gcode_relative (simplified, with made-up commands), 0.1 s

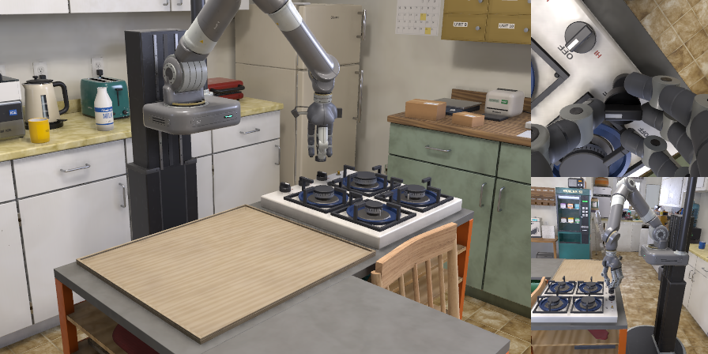R 401 298 143, -4 4 -100, -72 69 6, 30, tips 0 -25 177, 30 13 176, 0 29 179, -30 13 176. Base. Camera 1625 -1164 645, -68 67 -30, 70 71 0

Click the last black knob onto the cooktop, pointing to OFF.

G91 G1 X-0.1 Y19.0 Z-1.6 A-0.2 B-0.2 C7.1 S15.2
